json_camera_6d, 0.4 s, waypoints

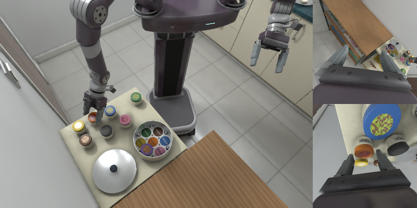R -300 58 938, -31 80 52, 81 51 -29, 66. L 416 -143 761, -24 97 3, -97 -24 -8, 94. Base. Camera 889, 1 -52 -86
{"right": {"position": [-0.300, 0.058, 0.938], "rotation": [0.498, -0.332, 0.801, 0.811, 0.506, -0.294], "gripper": 0.066}, "left": {"position": [0.416, -0.143, 0.761], "rotation": [0.072, 0.049, -0.996, -0.967, -0.241, -0.082], "gripper": 0.094}, "base": [0.000, 0.000, 0.000]}

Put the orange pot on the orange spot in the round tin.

{"right": {"position": [-0.299, 0.058, 0.938], "rotation": [0.499, -0.335, 0.799, 0.811, 0.507, -0.294], "gripper": 0.043}, "left": {"position": [0.417, -0.143, 0.761], "rotation": [0.072, 0.048, -0.996, -0.967, -0.241, -0.082], "gripper": 0.094}, "base": [0.000, 0.000, 0.000]}
